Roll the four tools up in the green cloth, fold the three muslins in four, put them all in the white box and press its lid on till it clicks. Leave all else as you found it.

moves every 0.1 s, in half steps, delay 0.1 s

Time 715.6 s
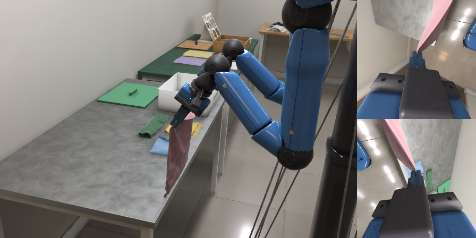C523 R523624591450585516419447525003e618620588 L503624526450585515581553475002e585620479

hold
hold
hold
hold
hold
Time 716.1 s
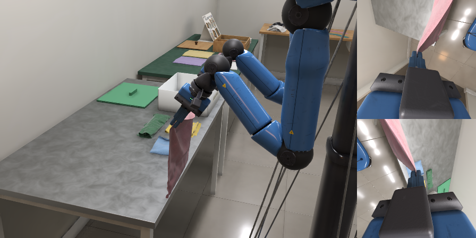C523 R523624591450585516419447525003e618620588 L503624526450585515581553475002e585620479

hold
hold
hold
hold
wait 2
R506506497 L506506497
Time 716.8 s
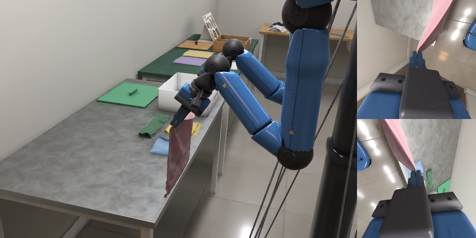C523 R523624591450585516419447525003e618620588 L503624526450585515581553475002e585620479

R510514497 L509514495
R513520494 L513520492
R515524494 L515526490
R515530494 L515532490
R513534494500500498500 L511534490500500498500
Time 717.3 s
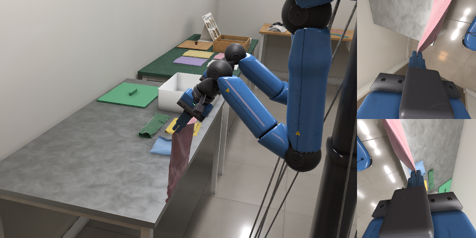C523 R526628590450585516419447525003e624619588 L506628525450585515581553475002e591619475

R509536495 L507536493
R504538497500500498500 L504538497500500498500
R502544500497500496500 L502544500499500496500
R502548500497500494500 L502548500499500494500
R500550500499500492500 L500550500497500492500
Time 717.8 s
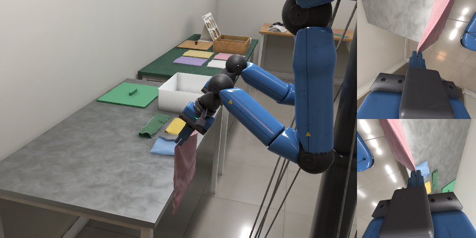C523 R528639589452586515418450526003e630618590 L507639523452586515582551474002e596618471

R500550500499498492500 L500550500497500492500
R496548501497498494500 L496548501499500494500
R490546503497500494500 L490544503499500496500
R477542507 L477542507497500494500
R461540512499500496500 L461540512
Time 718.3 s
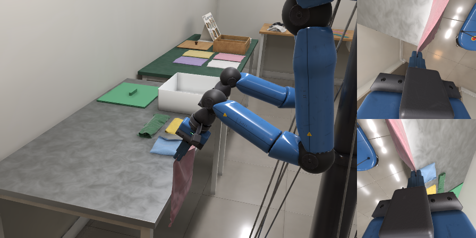C523 R527653589458590513414456526003e630618589 L506653523457589514585545474002e596618472

R450538517499500494500 L448538516499500496500
R440536519497500496500 L442538519499500496500
R438534519 L440534519
R442530519500500498500 L442530519500500498500
R446526518 L444526518
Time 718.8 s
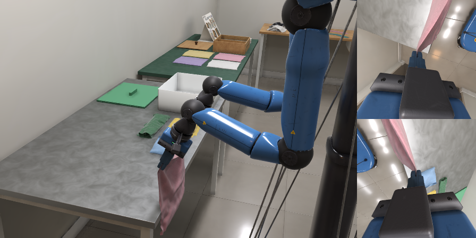C523 R513664594461591512413459527003e616620587 L492664528460591512587541473002e584620481

R446524518 L446524518
R444524518 L446524518
R444524518 L444524518
R442522519 L442522519
R442520519 L442520519
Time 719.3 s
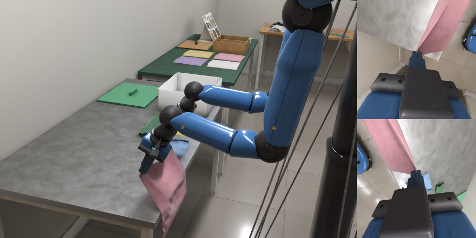C523 R497671599461591512413460527003e600620587 L477671533461591512587541473002e570620488

R444516516 L444516518
R446512516 L446512516
R446508518 L446508516
R446506518500500502500 L444506518500500502500
R442506519 L442506521
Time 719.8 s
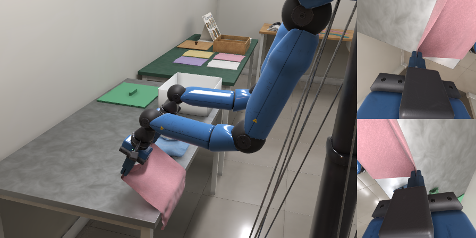C523 R481676604461591512413460527003e583617589 L461676538461591512587541473002e555616495

R440506519501500504500 L442504519501500504500
R444504518 L444502518
R452502515503500504500 L452502515501500504500
R463500511 L463500511
R479498507500500502500 L479500505
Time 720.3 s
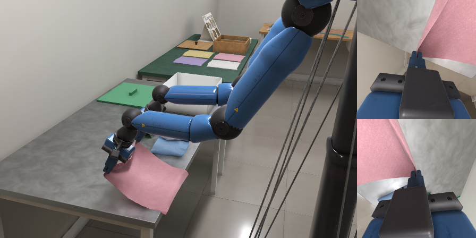C523 R465678608459590513414457527003e568610592 L445677543459590513586543473002e540609502

R490498503 L490498503
hold
L502500500
hold
hold
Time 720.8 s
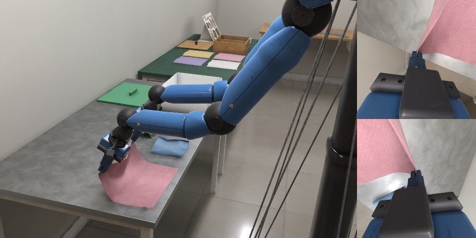C523 R462678609458590513414456527003e565608592 L442678544458590513586544473002e537607503

hold
hold
R516500498499500496500 L515502494499500496500
R534502495497500490500 L531504487499500490500
R543506492496502486500 L540506486498502488500
R547508491496502486500 L544508485496502488500
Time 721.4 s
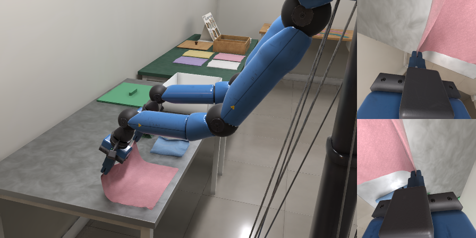C523 R466678609462592512413460527003e567610592 L445678542462592512588540473002e539609502

R547512487496500488500 L546512483496500488500
R545514487497500490500 L544514485496500488500
R542518486497500490500 L543520488497500490500
R542522486497500490500 L543524488497500492500
R542526486497500492500 L542526486497500492500
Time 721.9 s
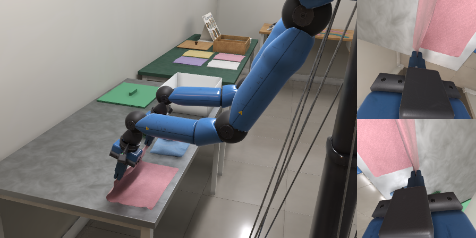C523 R478682606472595509409470529003e573613591 L457682538471595509591530471002e545612499

R541526488497500492500 L540526486497500492500
R541528488499500492500 L539524488499500492500
R537526489499500492500 L537526489499500490500
R535528489497500490500 L535528489497500490500
R533528489497500490500 L533530489497500492500
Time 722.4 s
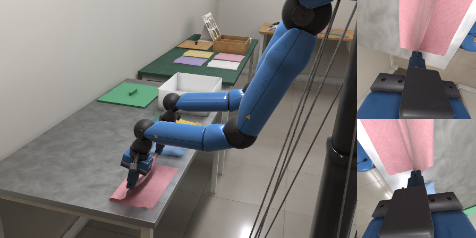C523 R490689602479598507407478529003e580615590 L468689535479597507593522471002e551615497

R531528489497500492500 L531530489497500492500
R529528490497500492500 L529528492497500492500
R529528492497500492500 L529526492499500492500
R527526492497500492500 L527526492499500490500
R523524493497500490500 L525526490497500490500
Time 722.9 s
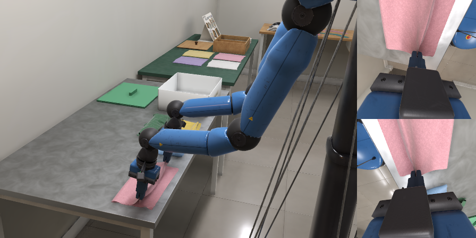C523 R498697600487599504406486530003e582616590 L477698532486599505594514470002e554616496

R521524493499500490500 L521524493497500490500
R517520493499500492500 L517520493497500492500
R514514496497500494500 L514514496497500494500
R508508497
L502500500
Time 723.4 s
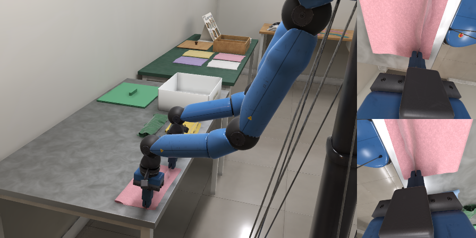C523 R503703598495600502405494530003e581616590 L482704530494600502595506470002e552615497

hold
hold
R504498499500500498508 L502500500500500500508
R506500499500498498518 L506500497500500498518
R508500499 L510500497
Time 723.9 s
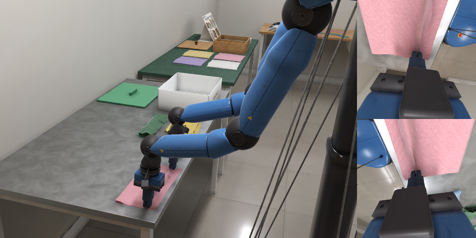C523 R504704598495600501405495530003e581616590 L483704530495600502595506470002e553615497

R510498499500500498528 L510498497500500498528
R510498497 L510498499
R510498497500500500520 L510498497500500498521
R508500499 L510500497
R506498499 L506498499
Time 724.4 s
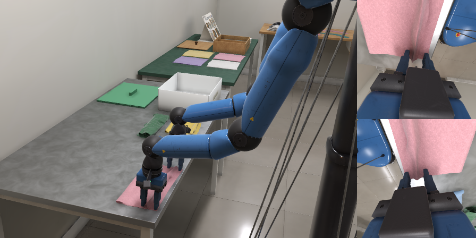C523 R506704597496600501405496530041e583617589 L485704530497600502595504470040e554616496

R504488499 L502488500500498502503
R502476500500500500505 L500476500500498502505
R500464500 L502464500500500502500
R498456500500500502500 L502456500500502502503
R496452501503500504500 L496450501501500504500
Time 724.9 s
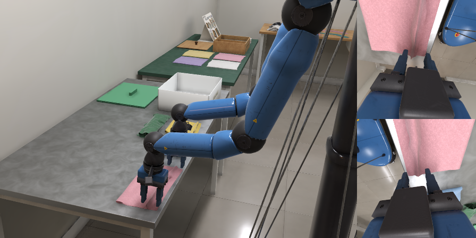C523 R507699597496600501405496530045e586617589 L486699529495600502595505471045e557617494

R494450501503500506505 L492450501501500504500
R490454501 L492456503501500504500
R492464503500500502500 L492464503
R494480503500500502500 L494480501500500502500
L496494501500500502503
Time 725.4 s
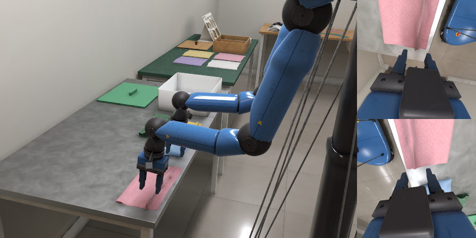C523 R505686597492600503405492530050e589618589 L485686530492600502595508471048e560618493

L500500500500500500500
hold
hold
hold
hold
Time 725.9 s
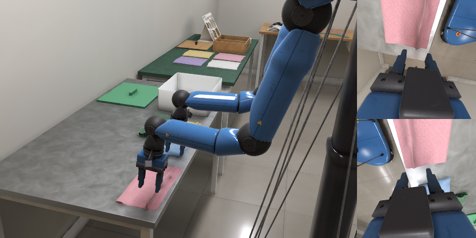C523 R505686597492600503405491530050e589618589 L484686530492600502595509470051e560618493

hold
B501498502
B503491510
B506481521
B510472531
B513464540
B516456549
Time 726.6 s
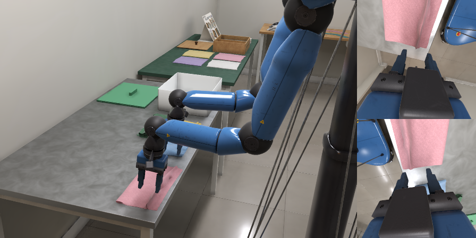C523 R501685598492600503403491524050e585618595 L484686529491600502597509476051e562618498

B519449557
B521445563
B523442567
B524439570
B524438571
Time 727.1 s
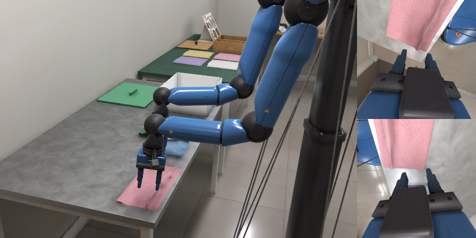C523 R484685602491600500400491502050e567618617 L483686531491600500600509498051e566618517

B524439570
R500500500 B523441567
B521445563
B519450557
B516456550
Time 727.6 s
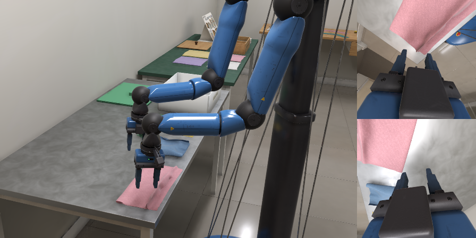C523 R464686601492600498403491476050e540618637 L481686533492600497597509524051e565618540

B513464542
B510472533
B507481522
B503490511
hold
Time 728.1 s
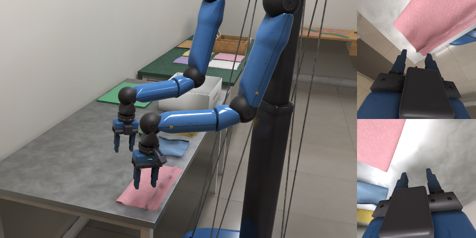C523 R453686598492600497408492462050e523618645 L480686533492600496592509538051e562618553

hold
hold
hold
hold
hold
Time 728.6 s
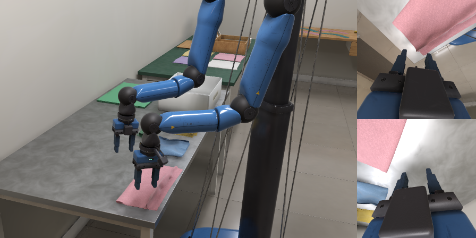C523 R453685597492600497408491461050e523618645 L481686532492600497592509539051e562618553

hold
Re500506500 Le500506500
Re502514501 L503498499e502514501
R503496499e502520501 Le502520501
Re502524501 L500498500e502524501
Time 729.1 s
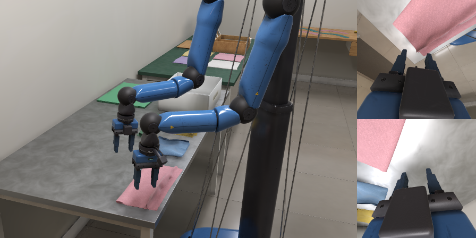C523 R453686597492600497408491461050e523620645 L480686532492600496592509539051e562619553

Re500528500 Le500528500
Re500532500 Le500534500
Re498536499 L500498500e500536500
Re498538499 Le498538499
Re497538498 Le498540499
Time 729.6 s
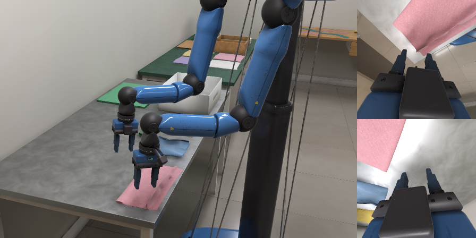C523 R453685597492600497408491461050e523628645 L480685532492600496592509539051e563628553

Re497540498 Le496540500
Re495540497 Le496540500
Re495540497 Le494540499
Re493540496 L500500500e494540499
R500500500e493536496 Le492536497
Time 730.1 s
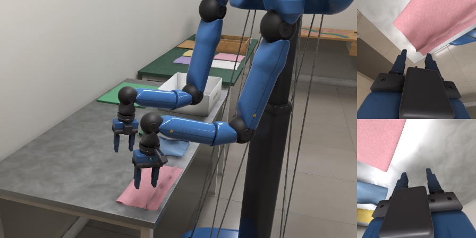C523 R453685597492600497408491461050e522639645 L480685532492600496592509539051e562639553

Re493532496 L500500500e492532497
R500500500e493526496 Le494526499
Re495522497 Le494522499
Re495518497 Le496518500
R500502500 L500502500
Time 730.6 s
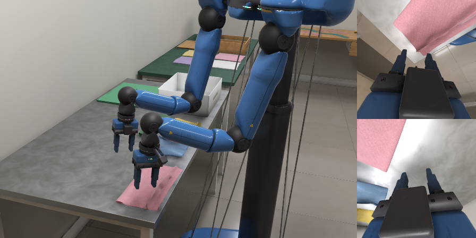C523 R453685597492600497408491461050e521648644 L480685532492600496592509539051e560647553

hold
hold
hold
R498500487500494500500 L504500498500494500500
R498502473500486500500 L509502494502486501497
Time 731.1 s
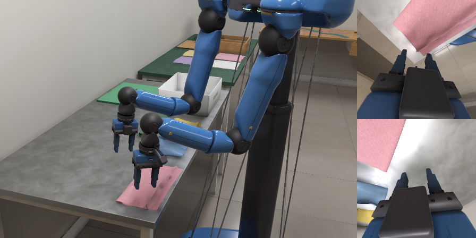C523 R453686597492600497408491461050e521649643 L480686532492600496591509539051e560648552

R499502460500480500500 L512504491503480502500
R498502450500478500497 L514504490503478502500
R498504442499474497500 L514504490503474502500
R501506437499470497500 L514504490503472502500
R502506433498470499500 L511506490503470502500
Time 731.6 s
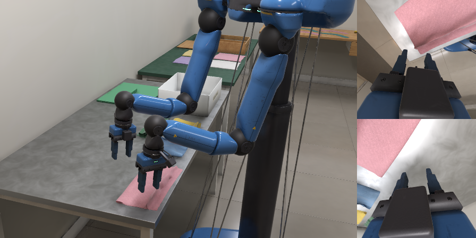C523 R453687584494600496419493442050e516646638 L484687530491600497581509558048e563649552

R501506430498470499500 L510506492503470502500
R503506431499470497500 L509506494503470502500
R505506432499470497500 L508508495502470501500
R506508430499470497500 L505508496503472499500
R508510430498472496500 L503510499504472500500
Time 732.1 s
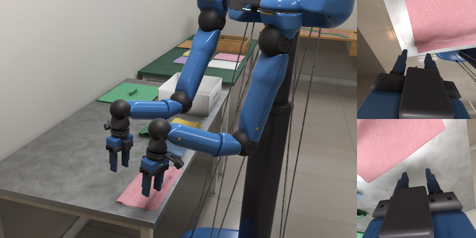C523 R453689565498600494439494421047e510641627 L486689528490599497561508579048e566650553

R511512425499470494500 L499514502504470500500
R516514421500468493500 L498516503506470499500
R519516420501470494500 L497516505506470499500
R518516426500474496500 L500516504506474499500
R513510445500480496500 L500514504504480500500
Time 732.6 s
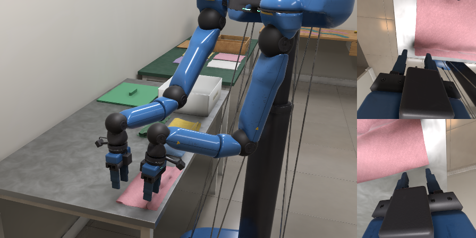C523 R458693543505600496464498407047e504631611 L486693528491600500536504593048e566650553

R511506464499488497500 L499508502503486499500
R503502483498494499500 L501504503
R500500496
hold
R502500501
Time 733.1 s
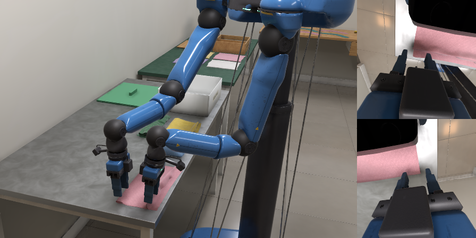C523 R459694536508600496472498404047e501623603 L486695529492600501528502596048e566650553

hold
R500500500
hold
R499502502502500501500 L499502502
R499510506504500500500 L497510505504500498500
R497518508506500501500 L497518508505500496500
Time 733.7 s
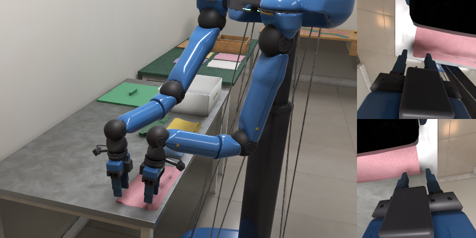C523 R459695536507600496472499404047e501623603 L486695529492600501528502596048e566650553

R495524508508500503500 L497522508506500494500
R497526505506500501500 L499526506
R498526503e495492490 L498526503501500498500
R501524503 L501524503
R501520503 L501520503
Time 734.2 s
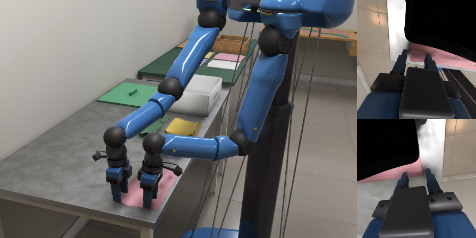C523 R458701538507600502472503404047e499619600 L485701531495600505528497596048e564650552

R502514501 L502516501
hold
L500502500
hold
hold
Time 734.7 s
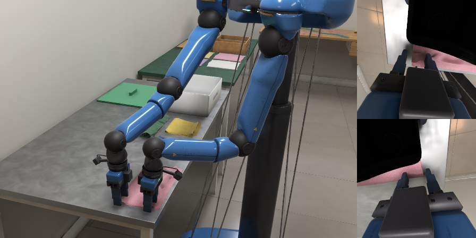C523 R459705538506600501472503404047e498618599 L485705531495600505528497596048e564650552

hold
hold
R500500500
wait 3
R501502498 L500502500
R501506498 L500506500
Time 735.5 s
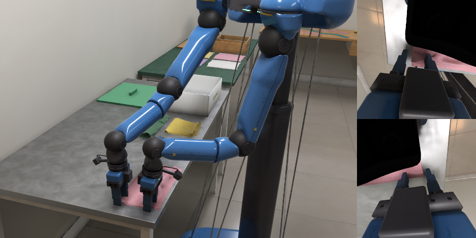C523 R459705538506600501472503404047e498618599 L485705531495600504528497596048e564650552

R500506500 L500508500
R502506501500500500492 L500508500500500500492
hold
R500506500
L500508500503500499500
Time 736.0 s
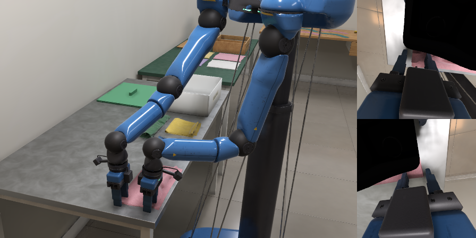C523 R459705538506600501472503404047e498617598 L485705531495600504528497596044e564650552

R501506503
L502510501
R501508506503500499492 L502508501500500500492
hold
hold
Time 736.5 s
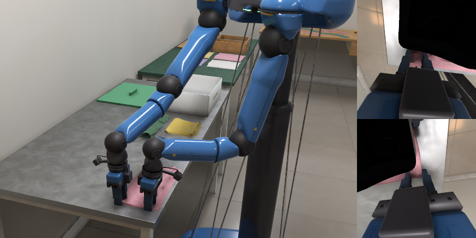C523 R458705538505600501472502404032e498616597 L485705531495600505528497596031e564650552

hold
R503510507501500498492 L500510500500500500492
hold
R502508504
L500508500
R501508503501500498492 L500508500501500498492
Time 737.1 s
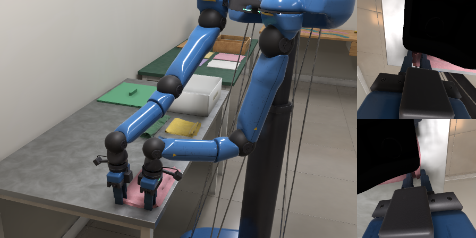C523 R459705538506600501472503404024e498617598 L485705531495600505528497596024e564650552

L500510500
L501510498
hold
R501510503501500498494 L501508498498500499492
hold
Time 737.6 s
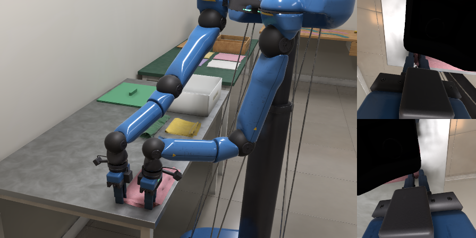C523 R459705538506600501472503404011e498616597 L485705531495600505528496596011e563650552

R501508503500500500495 L501510498500500500495
R501508503500500500495 L501510498500500500495
hold
hold
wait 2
R500510500
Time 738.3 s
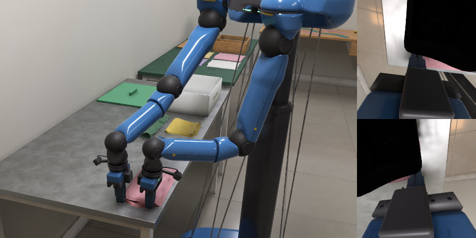C523 R459705538506600501472503404004e498617598 L485705531495600505528497596004e563650552

hold
R501510503501500498490
R501508503
hold
hold
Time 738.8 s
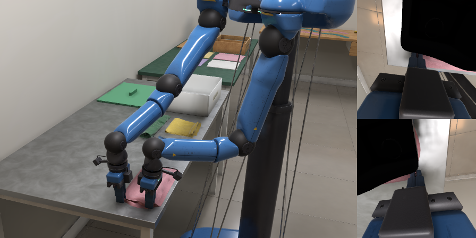C523 R459705538506600502472503404004e497615597 L485705531495600505528497596004e563650552

hold
hold
R501510503
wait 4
L503512499
R501508503
L503510499
hold
R502510501
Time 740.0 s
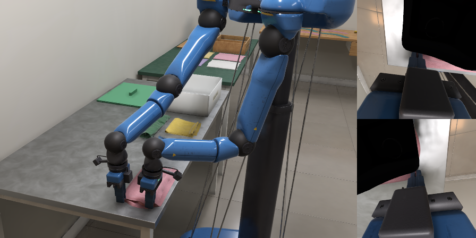C523 R459705538506600502472503404003e497616597 L485705531495600505528497596004e564650552

hold
hold
R501508503
L502512501
hold
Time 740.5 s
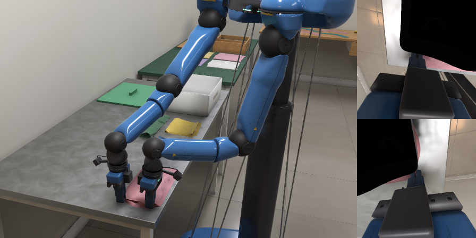C523 R459705538506600502472503404003e497616597 L485705531495600505528497596004e564650552

L503510499
R501510503
hold
hold
R501508503
hold
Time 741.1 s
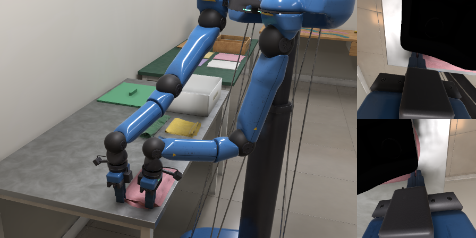C523 R459705538506600502472503404003e497616597 L485705531495600505528497596004e564650552

hold
R501510503
hold
hold
R501508503 L503512499
